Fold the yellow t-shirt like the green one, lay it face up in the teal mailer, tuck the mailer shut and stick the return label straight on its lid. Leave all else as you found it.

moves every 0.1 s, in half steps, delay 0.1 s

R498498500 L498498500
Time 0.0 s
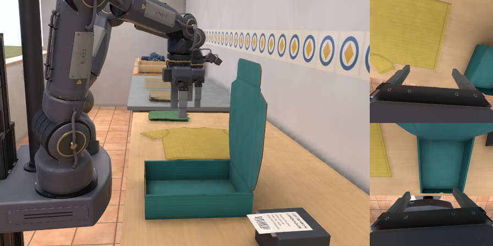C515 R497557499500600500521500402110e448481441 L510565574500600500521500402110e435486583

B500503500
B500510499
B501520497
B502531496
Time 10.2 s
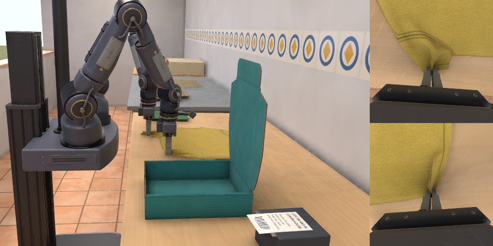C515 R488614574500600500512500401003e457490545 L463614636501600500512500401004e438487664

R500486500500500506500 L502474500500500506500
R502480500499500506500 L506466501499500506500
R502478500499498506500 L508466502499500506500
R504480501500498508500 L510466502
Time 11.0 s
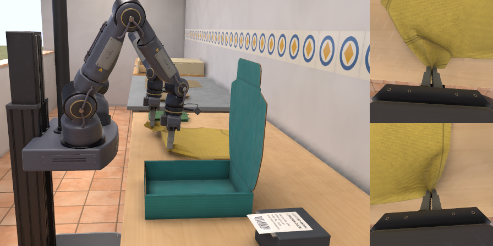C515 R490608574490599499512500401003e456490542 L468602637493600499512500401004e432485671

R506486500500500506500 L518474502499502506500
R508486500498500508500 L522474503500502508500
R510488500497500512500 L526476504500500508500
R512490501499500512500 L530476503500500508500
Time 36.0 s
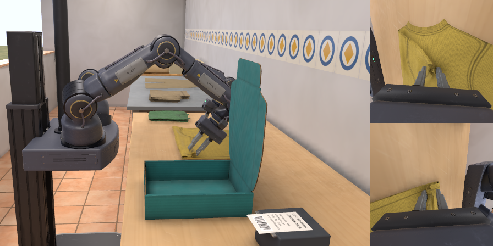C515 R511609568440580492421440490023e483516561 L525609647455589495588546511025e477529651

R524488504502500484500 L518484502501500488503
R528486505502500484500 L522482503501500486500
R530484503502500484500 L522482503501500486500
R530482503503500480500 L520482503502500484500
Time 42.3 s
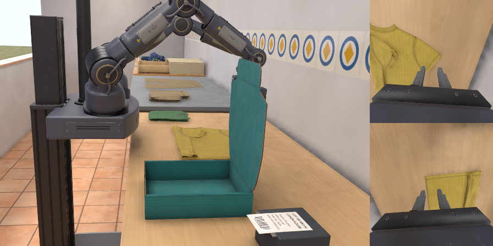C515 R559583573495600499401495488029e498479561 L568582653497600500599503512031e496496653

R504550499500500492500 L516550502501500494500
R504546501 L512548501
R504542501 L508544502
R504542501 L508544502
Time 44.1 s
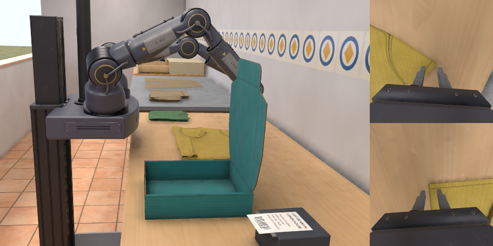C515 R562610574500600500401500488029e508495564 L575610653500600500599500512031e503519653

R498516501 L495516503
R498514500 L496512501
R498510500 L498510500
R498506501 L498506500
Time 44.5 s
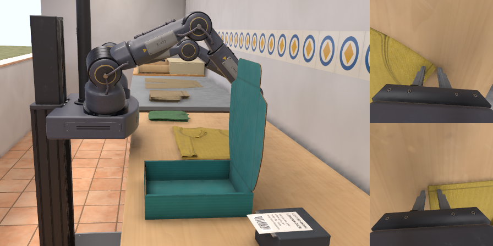C515 R562613574500600500401500488029e509497564 L575613654500600500599500512031e504521653

R498504501 L498504501
hold
hold
hold
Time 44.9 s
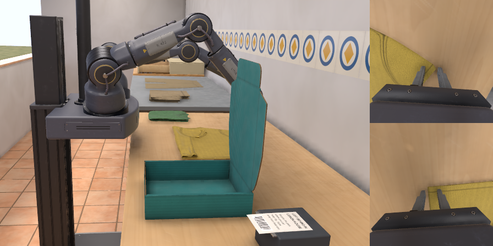C515 R562615574500600500401500488029e509498565 L575614654500600500599500512031e504522653

R498500500500500500494 L496504499500500500495
hold
hold
hold
hold
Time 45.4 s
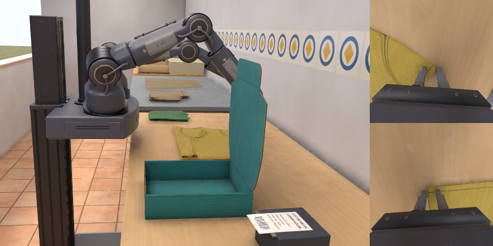C515 R562615574500600500401500488023e509498565 L575614654500600500599500512026e504522653

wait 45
R498500500500500498496 L498504501500500498496
hold
R498502501 L496504501500500500495
hold
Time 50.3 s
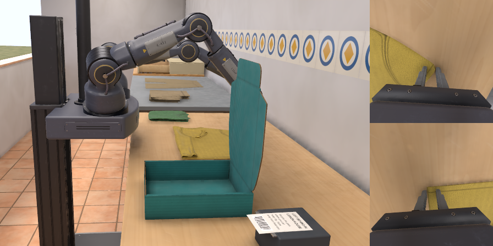C515 R562615574500600500401500488023e509498564 L575614654500600500599500512022e504522653

hold
hold
R498500500500500500496 L496504499500500500496
hold
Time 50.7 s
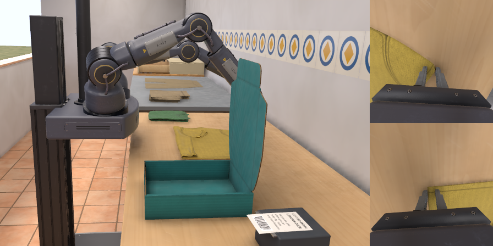C515 R561615574500600500401500488016e509498565 L575614654499600500599501512018e504522653

R496502499500500500496 L494504500500500498496
R494502500
R494502500500500500497 L492504500500500500496
R492500500 L490504500
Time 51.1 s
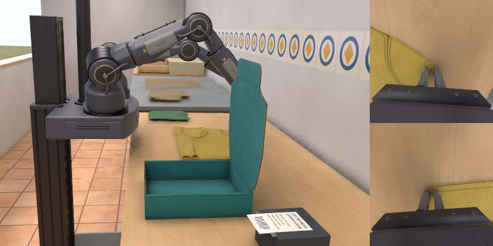C515 R561615574500600500401500488008e509497565 L574614654500600500599500512010e504521653

R494502499500500500497 L492504500500500500497
R492502498 L490504500
L492504500500500500495
R492502500 L490504500
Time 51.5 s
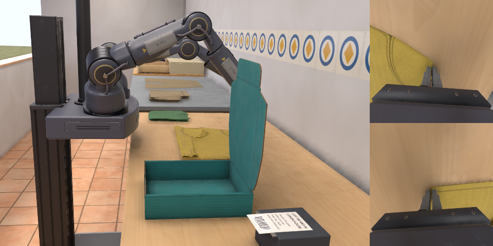C515 R560615574500600500401500488004e509497564 L573614654500600500599500512002e503519653

hold
R492502500500500500490 L492504500
L492504500
R494502499
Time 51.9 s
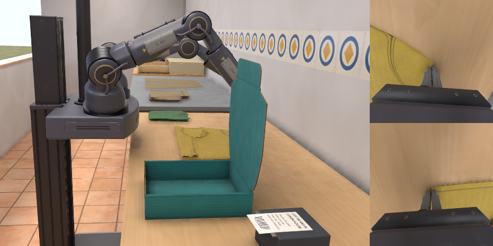C515 R560615574501600500401501488003e508496564 L573614654500600500599500512002e503518653

L492504500
hold
hold
hold
R490496500501500496500 L482488500500500498500
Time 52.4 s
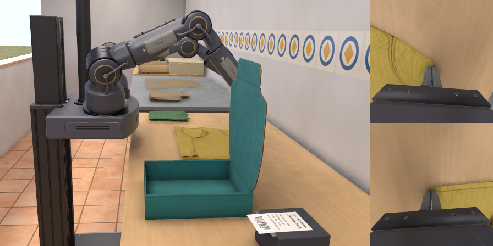C515 R559615574500600500401501488003e508496564 L572614654500600500599500512002e503517653

R486490499500500492500 L468472496501500494500
R484486498501500488500 L462460495502500490500
R484484498501500488500 L460462496500500492500
R484486498501500488500 L462466497500500492500
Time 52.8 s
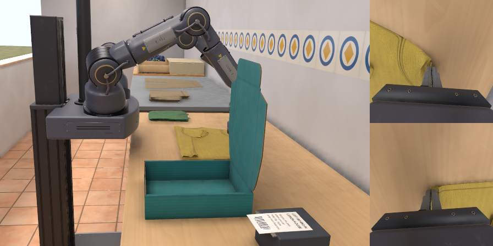C515 R557613573506600501401506488003e506492564 L567610653504600501599496512002e500506652

R486486499501500488500 L462468497500500492500
R486486499503500488500 L460470496502500492500
R484488498503500488500 L458470496502500492500
R482488498501500488500 L458472494502500492500
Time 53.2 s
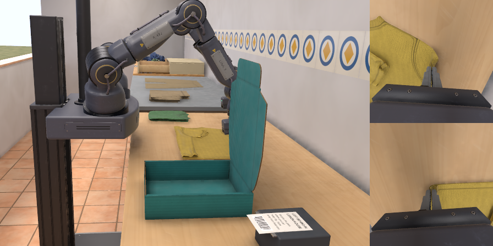C515 R555610573514599502402515488003e503487564 L559603652510599501599490512002e494492651

R482488498501500488500 L458474496500500492500
R482488498501500488500 L454476495500500492500
R482490500501500488500 L454476495502500490500
R482490500501500488500 L454478495502500490500
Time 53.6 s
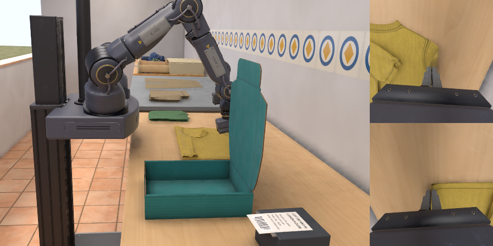C515 R551608572524597503404524488003e499481565 L549597651517598502598482512002e486479650

R482492498501500488500 L454480495500500492500
R482494498500500490500 L455486497500500492500
R484496498500500490500 L456492495502500490500
R484498498503500488500 L458498496502500490500
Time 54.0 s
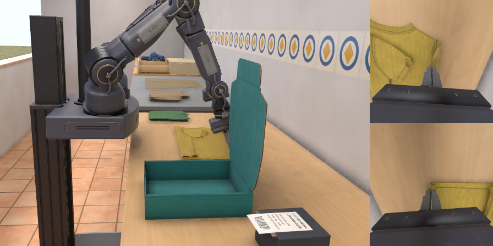C515 R548607572531595504406531488003e497479566 L541594650523597502597477511002e480474649

R484498498503500488500 L458502496502500492500
R484500498501500488500 L458506496500500492500
R484502498501500488500 L460510496500500492500
R484504500501500488500 L460514496502500492500
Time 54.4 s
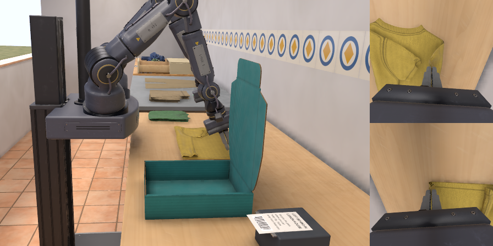C515 R544607572540592505409540489003e496478567 L531594649531595503595469511002e476469645

R484502498501500488500 L462516495502500492500
R484502498501500488500 L462516495500500492500
R486502499501500488500e504510517 L464514497500500492500
R488502499501500488500e504510517 L466514496502500492500
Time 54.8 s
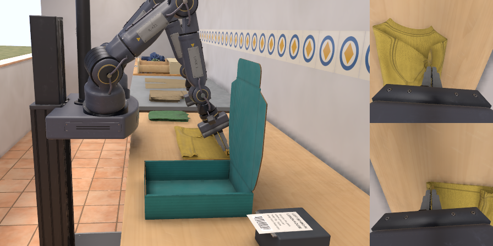C515 R541607571548588506413548489003e497479570 L523598648536593504593464511002e475470642

R488502499502500490500e505510512 L468514496501500494500
R488504497502500492500e506510508 L468514496501500494500
R488504499500500494500e506510508 L468514496500500494500
R488504499500500492500e508512508 L470514497500500494500
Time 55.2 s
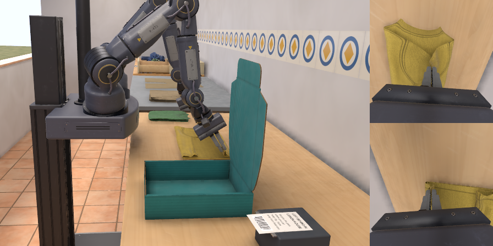C515 R539608571553585507416553490003e498481571 L517601647540592505591460511002e476471638

R490502500502500492500 L472516497501500494500
R488504497502500492500 L472516497501500494500
R488504497500500492500 L472516497501500494500e512520476
R490504500500500492500 L474516498500500494500e512522476
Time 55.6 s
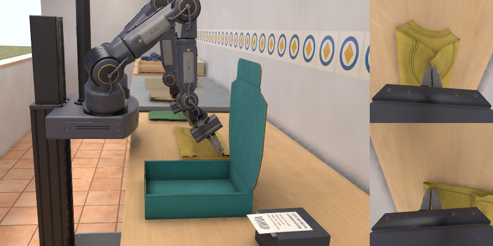C515 R537609571557582507419558490003e499483572 L511604646544590505589456510002e478474635

R492504500500500492500 L476516498e514524479
L484510498500500498500e509514490
L494502499500500498500
hold
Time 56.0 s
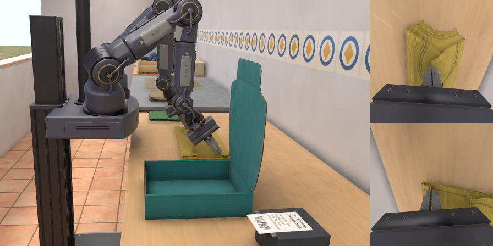C515 R536610571561579507422562490003e501486574 L507608646546588506588453510002e480478631

hold
hold
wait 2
L494500500
R496500501 L490500500
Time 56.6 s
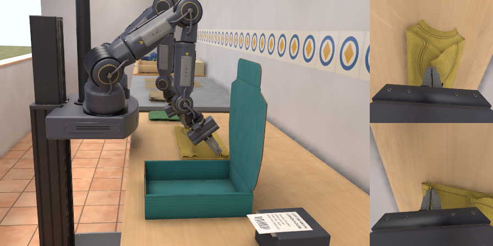C515 R536610571561579507422562490003e501486574 L507607646547588505588453510002e480478631

L488502499
R496500501 L488502499
R496500499 L488500499
R496500499 L488500499
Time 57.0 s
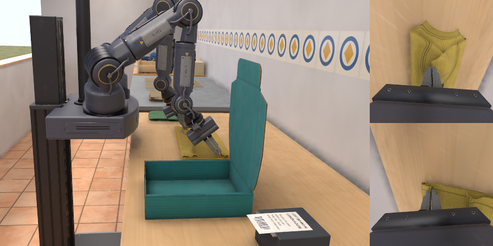C515 R535610571561579507422562490003e501486574 L505608646547588506588453510002e480479630

R496500499 L488500497
R496500501 L490502498
L494500500
L496500501
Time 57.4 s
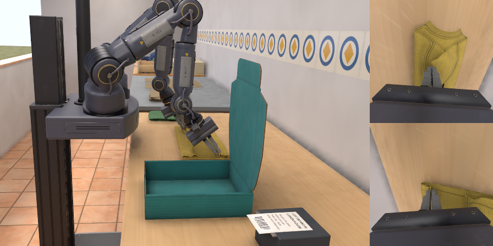C515 R535611570561579507422562490003e501487574 L503608645547588505588453510002e480479629

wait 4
R498498500500500500510 L498498500500500500510
R498496500500500500517 L498498500500500500518
hold
R498496500500500498519 L500496502500500500520
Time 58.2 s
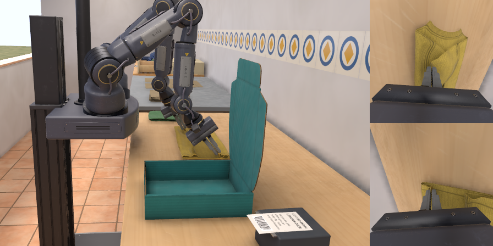C515 R535611570561579507422561490003e501486574 L503608645546588505588453510002e480479629

L498496501
R496496501
R494496500 L494496499
R494496500500500502503 L494494499500500500503
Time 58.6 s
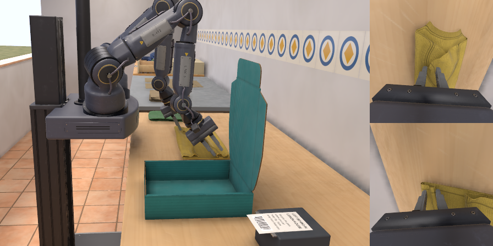C515 R534610570562578507422562490022e501486574 L503608645546589505588453510022e480479630

R490494500500500508500 L490490500499500506500
R486490499499500514500 L486488499499500512500
R480486497498500518500 L484484500499500514500
R476484498497500520503 L482480498499500514503
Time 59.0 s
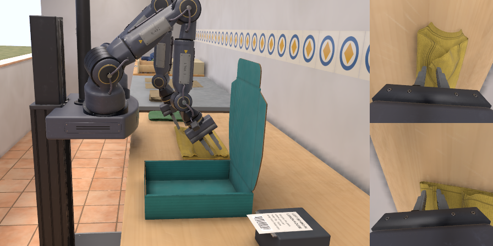C515 R532609570556583507418556490025e498481572 L500606645541591505590459510025e477474632

R474480498497500520500 L484478498498498516500
R472478497498500518500 L488476499498500516500
R472478497497496520500 L492476498498506518500
R474478498495492519500 L497476497499510520500
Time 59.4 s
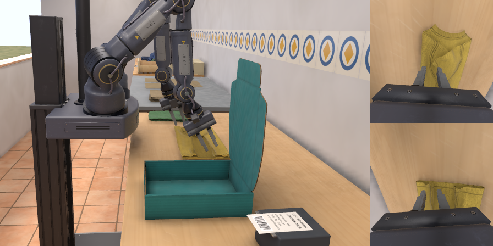C515 R528605570545589505412545489028e493475569 L498602645532595504594468511028e472469636

R474476498493488519500 L503476497501510521500
R472474497493488521500 L503474495499510520500
R472470495495490521500 L506472491499512522500
R474468496495490521500 L510472492499512520503
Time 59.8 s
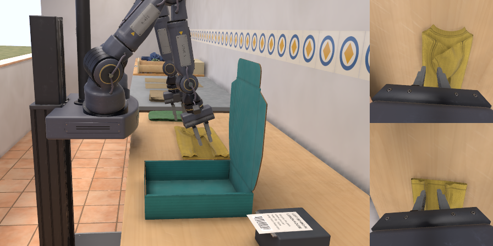C515 R521600569529596504406529480028e485466564 L498596643516599501599484503028e466463644

R472466495495488521500 L515472491499512520500
R472466495493488519500 L513472491499510520500
R482478498495494511500 L508482494501506513500
R492492500499498504500 Le504502509
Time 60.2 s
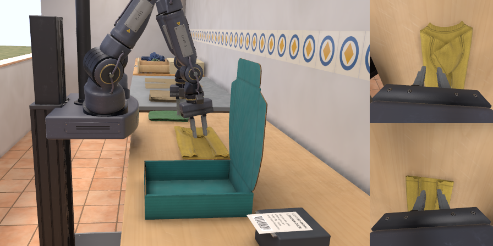C515 R516593568515599502405515471028e478462560 L502590642501600500600499495031e466462647

hold
L498498500498500500500
hold
L498500501
